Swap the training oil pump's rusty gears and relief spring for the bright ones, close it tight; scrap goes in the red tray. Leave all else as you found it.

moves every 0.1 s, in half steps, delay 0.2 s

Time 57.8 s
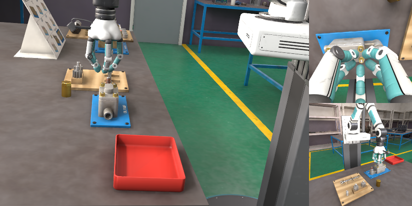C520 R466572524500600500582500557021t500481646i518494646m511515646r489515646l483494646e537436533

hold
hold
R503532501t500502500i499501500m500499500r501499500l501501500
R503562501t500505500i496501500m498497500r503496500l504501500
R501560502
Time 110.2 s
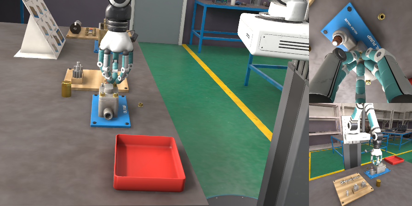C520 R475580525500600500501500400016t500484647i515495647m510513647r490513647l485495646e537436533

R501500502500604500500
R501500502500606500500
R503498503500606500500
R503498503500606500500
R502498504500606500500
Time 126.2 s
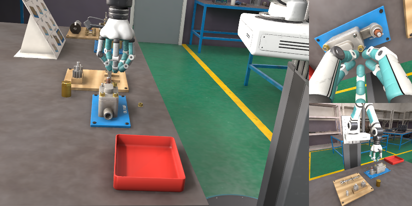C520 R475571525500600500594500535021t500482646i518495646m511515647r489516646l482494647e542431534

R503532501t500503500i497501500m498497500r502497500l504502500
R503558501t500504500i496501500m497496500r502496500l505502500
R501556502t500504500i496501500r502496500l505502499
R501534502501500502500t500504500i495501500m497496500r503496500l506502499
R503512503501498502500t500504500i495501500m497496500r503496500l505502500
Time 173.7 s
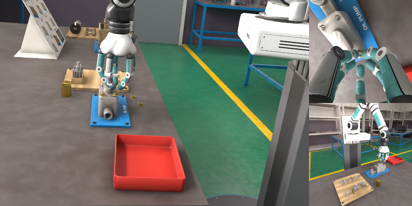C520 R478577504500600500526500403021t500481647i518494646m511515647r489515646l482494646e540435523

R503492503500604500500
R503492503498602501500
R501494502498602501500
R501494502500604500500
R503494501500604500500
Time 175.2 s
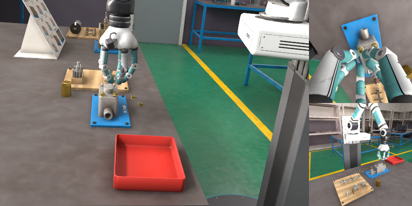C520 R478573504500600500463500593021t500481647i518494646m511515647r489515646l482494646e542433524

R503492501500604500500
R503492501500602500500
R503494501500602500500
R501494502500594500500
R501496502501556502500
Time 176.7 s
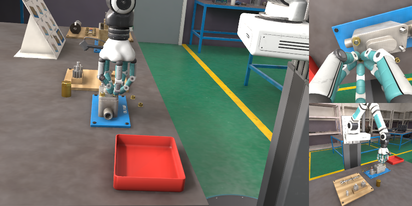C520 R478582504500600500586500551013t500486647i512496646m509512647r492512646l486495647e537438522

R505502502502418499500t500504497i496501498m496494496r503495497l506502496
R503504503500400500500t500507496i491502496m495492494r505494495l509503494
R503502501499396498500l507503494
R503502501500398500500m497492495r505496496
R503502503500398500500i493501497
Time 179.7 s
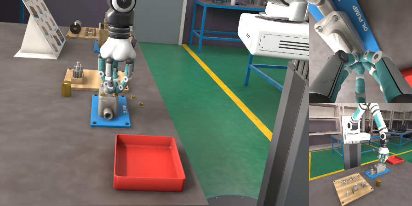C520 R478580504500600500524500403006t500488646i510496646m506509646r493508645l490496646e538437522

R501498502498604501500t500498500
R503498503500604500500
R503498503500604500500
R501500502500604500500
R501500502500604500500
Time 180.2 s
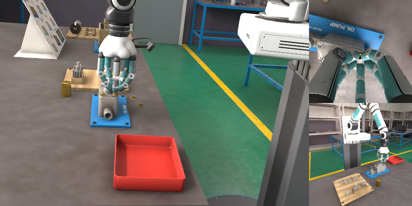C520 R478579504500600500440500420015t500484647i514495646m509513647r491512646l485495646e539436522

R503498501498604501500
R503498501498604501500
R502498504500604500500
R502498504500604500500
R503498501500604500500
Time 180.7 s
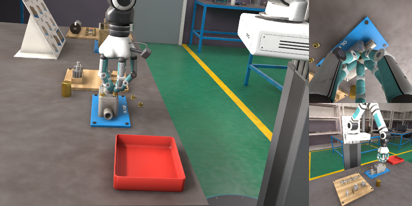C520 R478579504500600500400500506016t500484647i515495647m509513647r491513646l485495646e539436523

R503498501500604500500
R503498501498602501500
R503498501498602501500
R503498503500604500500
R503500503500584500500
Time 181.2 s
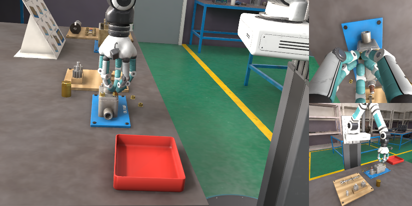C520 R478579504500600500441500581016t500484647i515495647m509513647r491513646l485495646e539436523

R503500501500544500500
hold
hold
R501508502t500502500i499500500m499498500r500499500l501501500
R501516502t500506500i495501500m497496500r502497500l504502500
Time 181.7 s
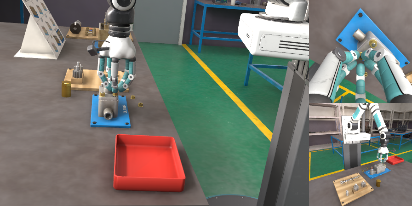C520 R478579504500600500506500600016t500484647i515495647m509513647r491513646l485495646e538437523

R501512502500498500500
R503502501500488500500t500506500i495502500m497496500r503496500l505501500
R503500503500452500500t500500499i501500500m501500500r503496500l505501500
R503502503500414500500l500500499
R503502501500398500500t500507496i492502496m497493496r504495496l506503496
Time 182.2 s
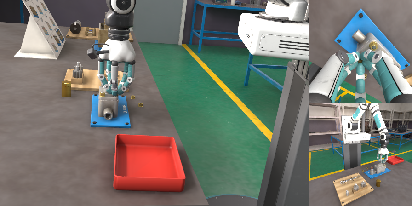C520 R478581504500600500502500600010t500488648i512496647m506511647r492511647l487496647e537438522

R501502502500394500500t500510496i488503494m496491496r506494495l508504495
R501502502500392500500m495491495
R503502501500392500500r506495495
R503502501500392500500i491501496r507495495l508503495
R501504502500392500500i492502496r505495496
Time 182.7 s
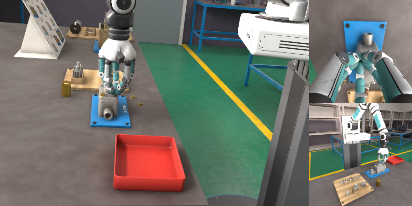C520 R478581504500600500423500564006t500489647i511497647m505509647r492509647l489496647e537438522

R501504502500394500500
R501504502500394500500
R501504502500392500500
R501504502500392500500
R501504502500394500500
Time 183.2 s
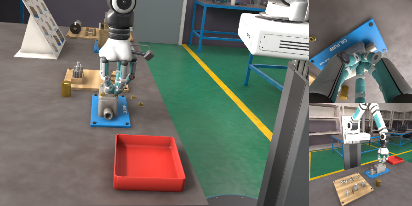C520 R478581504500600500405500470005t500490647i510497646m505509646r493508646l490496646e537438522

R502504499500394500500
R502504499500392500500
R503504501500392500500
R503504501500392500500
R503504501500392500500
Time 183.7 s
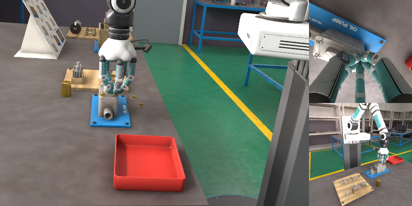C520 R478581504500600500474500403005t500490647i510497646m505509646r493508646l490496646e537438522

R503504501500394500500
R503504501500394500500
R503504501500392500500l507502496
R504504500498392501500
R504504500498392501500
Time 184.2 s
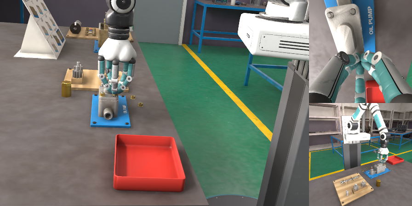C520 R478581504500600500567500426005t500490647i510498646m505509646r493508646l490497646e537438522

R503504501500396500500
R504504500500430500500
R504504500500470500500
hold
hold
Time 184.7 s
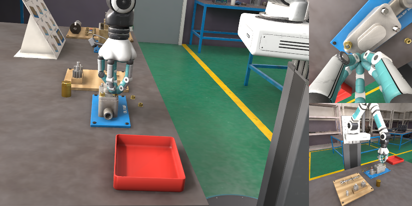C520 R478581504500600500600500505005t500490647i510498646m505509646r493508646l490497646e538438522

R504494500t500496500i503498500m503502501r499502501l498499501
R504482500500508500500t500493500i506497500m505505501r497505501l494498501
R503480501500544500500t500492500i508497500m506506501r496506501l493498501
R501482502500584500500m504505500r497505500
R501486502498602501500t500497500
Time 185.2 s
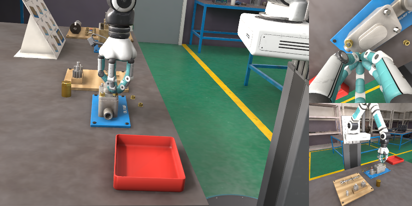C520 R478580504500600500600500506010t500487647i512496647m507510647r492510647l488496647e538437522

R501488502498606501500
R503488501500606500500
R503488501500606500500
R503488501500606500500
R501488502500606500500
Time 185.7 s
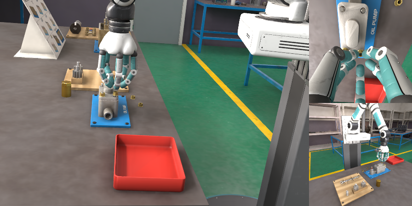C520 R478576504500600500567500425021t500482647i518494647m511515647r489515647l483494647e540435523

R501488502500604500500
R501488502500604500500
R501488502500606500500
R501486502498606501500
R503486503498606501500
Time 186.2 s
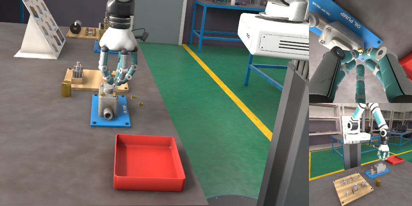C520 R478573504500600500474500404021t500482647i518494647m511515647r489515647l483494647e542433523

R503488503500606500500
R501490502499590498500
R501494502500548500500
R501498502500514500500
R503498501
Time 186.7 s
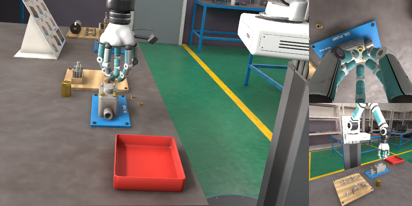C520 R478570504500600500406500466021t500482647i518494647m511515647r489515647l483494647e543432524

hold
R503506503
R503526503
R503540501
R503542501
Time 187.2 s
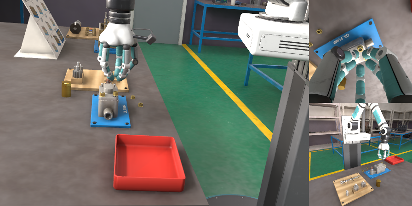C520 R478571504500600500404500472021t500482647i518494647m511515647r489515647l483494647e543432524

R503536501
R501528502
R501520502
hold
hold
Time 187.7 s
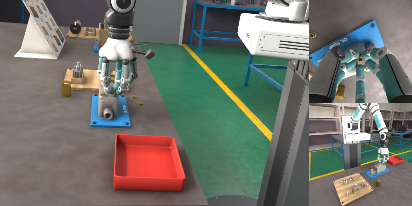C520 R478581504500600500404500472021t500482647i518494647m511515647r489515647l483494647e537438522

hold
Rt500503500i497501500m498498500r500498501l503501500
Rt500505500i495501500m497496500r501496501l506502500
Rt500505500r501495500
Rt500505500i495502500m497495500r502494500l506502500
Rt500506500i495502500m497495500r503494500l502500499
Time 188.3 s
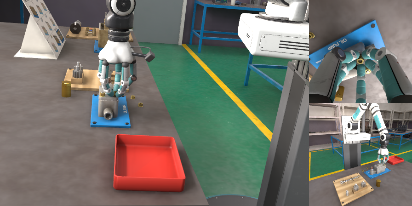C520 R478583504500600500404500472017t500484647i516495647m510514647r491514647l484495647e537438522

Rt500500499i495502500m499499500r500499500l501500499
Rt500504497i495502497m497495497r503495496l507502496
Rt500508495i490503493m493491493r507490492l514504493
Rt500510495i489503493m493490493r508489492l515505492
Rt500509495i490503493m493491493r507490493
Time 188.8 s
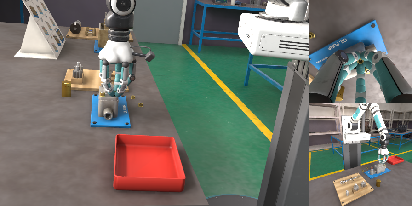C520 R478583504500600500404500472011t500486647i512496648m508511648r492511648l487496648e537438522

R501498502500498500500t500508496l513505492
R501496502500490500500m493492494
R503494501498484501500i491502495r506489493l513504492
R503494501498482501500
R503496501500482500500
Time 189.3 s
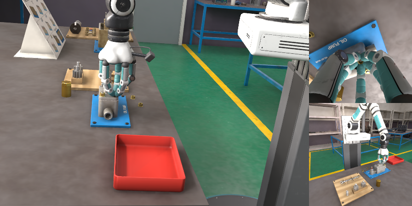C520 R478583504500600500405500469009t500488647i512496646m507510646r493511647l488496647e537439522

R501496502500482500500
R501496502500480500500t500509495i490503494m492492494l514504492
R503494501501482502500r506489493
R503490501501484502500i489503494r506488493
R503482501m492491493r506488492l515505491
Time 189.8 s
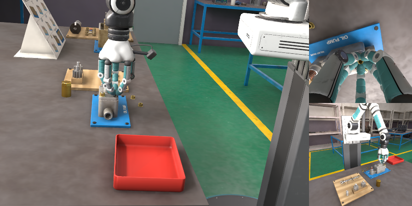C520 R478582504500600500412500452009t500487647i512496646m507510646r493511647l488496647e537438522

R503474501r507488492
R503464501r507487492
R503464503t500510494i488503493m491491493
R501478502l516505491
Rm491490492r507487491l516505490
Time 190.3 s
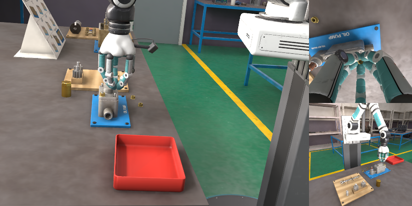C520 R478576504499600500416500446009t500488647i512496646m507510646r493510647l488496647e540435523

hold
Ri487503492r508486490l517506489
R512500508500514500500t500511494
R538506523500550500500m490490492
R559512538500582500500
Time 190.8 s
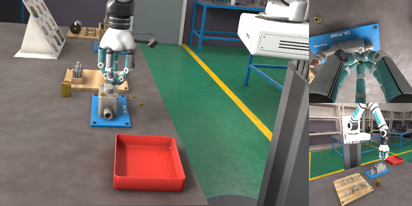C520 R478574504500600500416500446008t500488646i511496646m507510646r493510646l488496647e541434523

R570514545498598501500
R572520544498606501500
R569530543500608500500
R558546537499608498500
R538564523499608498500
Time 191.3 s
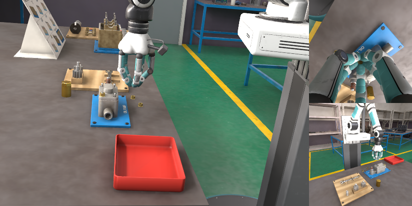C520 R492578513499600500402499517008t500488646i511496646m507510646r493510646l488496647e546429527

R521574513500600500500
R509570505500582500500
R503558503500558500500
R501540502500528500500
R503524501
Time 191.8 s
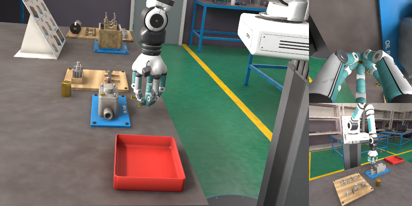C520 R501595518500600500456500590008t500488646i511496646m507510646r493510646l488496647e537437527

R503510501
hold
hold
Rt500507497i492501496m494494496r505491495l511504494
Rt500501499i499500499m499499499r501498499l502501499
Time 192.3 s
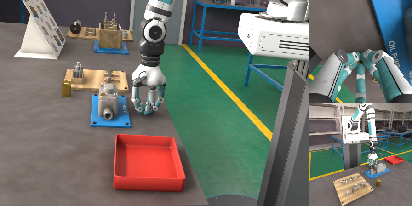C520 R501602518500600500467500594008t500488646i511496646m507510646r493510646l488496647e532442526

Rt500499500i501500500m500501500r500501500l499500500
Rr499500500
Rt500499500m500500499r499500500l499500500
Ri501500499m500501499r499500499l499499499
Rt500496499i504499499m502503499r497503499l496498500
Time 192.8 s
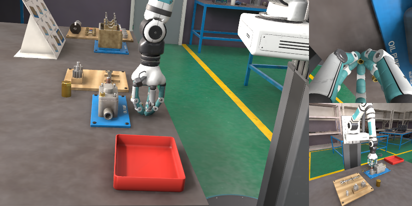C520 R501601518500600500467500594012t500486647i513496646m508511647r492512647l487496647e532442526

Rt500493499i507498500m504506500r496505499l492497499
Rt500495500i506498501m503504501
Ri503499501r498503500l496499500
R501492502l500500501
R501476502l501501500
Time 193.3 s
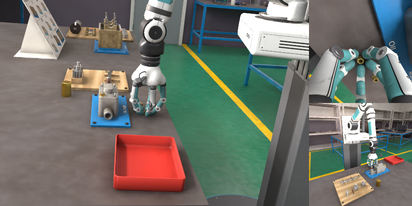C520 R501602518500600500467500594023t500480646i519494646m511516646r489516646l480493646e532442526

R501468502r500500501
R501478502
R503494501
Rr500499500
hold
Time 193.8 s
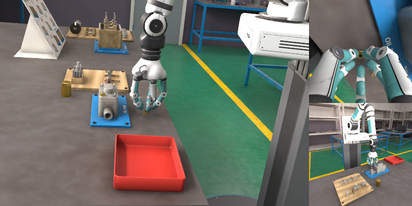C520 R501597518500600500467500594024t500480647i519494646m511516647r488517647l481494646e535439526

R503486501501504502500m500499499r500499499
R501460502501516502500t500504498i495501498m497495497r503495497l505501498
R495436498500528500500t500501500i499500500m500499500r501499500l500500501
R476418488500540500500t500502499i498500499m499499499r501499499l501500499
R454418478500546500500t500504499i495502498m497496498r503496498l505501498
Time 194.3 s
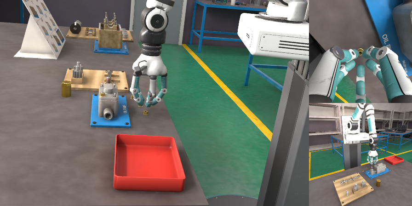C520 R501594518500600500472500596022t500480647i518494646m511515646r489515646l481494646e538436527

R427438465500548500500t500500501i501500501m501501501r499501501l500500501
R409458457499550498500t500499501l499500501
R404470455499550498500m502503502
R412476458498544501500
R427480465499536503500
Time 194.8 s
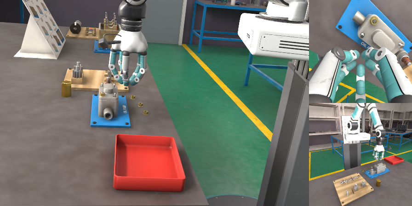C520 R483575509500600500519500598019t500482647i517495646m510514646r490514646l483495646e544431526

R451484475501526502500
R478492488500514500500
hold
R502498504
hold
